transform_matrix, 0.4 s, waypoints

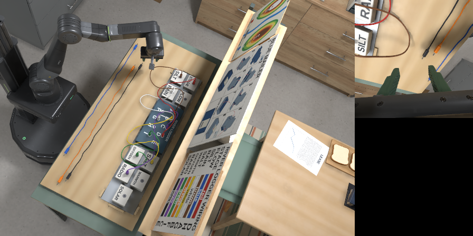R 535 297 170, -12 22 -97, -88 -48 0, 56. Base. Camera 859 -644 1667, -4 43 -90, 90 41 16
matrix: 0.464 -0.878 -0.116 0.535 -0.849 -0.478 0.223 0.297 -0.252 -0.005 -0.968 0.170; gripper: 0.056
base: 0.000 0.000 0.000

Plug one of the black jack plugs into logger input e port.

matrix: 0.147 -0.984 -0.100 0.504 -0.795 -0.177 0.580 0.278 -0.589 -0.006 -0.808 0.140
